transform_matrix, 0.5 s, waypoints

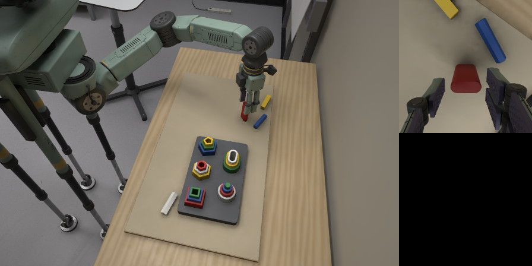R 766 104 92, 0 -1 -100, 49 -87 1, 50. Base. Camera 724 -617 820, -10 61 -79, 98 17 0
matrix: 0.870 0.493 0.002 0.766 0.493 -0.870 -0.008 0.104 -0.002 0.008 -1.000 0.092; gripper: 0.050
base: 0.000 0.000 0.000

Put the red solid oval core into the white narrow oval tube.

matrix: 0.870 0.493 0.000 0.766 0.493 -0.870 -0.007 0.104 -0.004 0.006 -1.000 0.093; gripper: 0.026
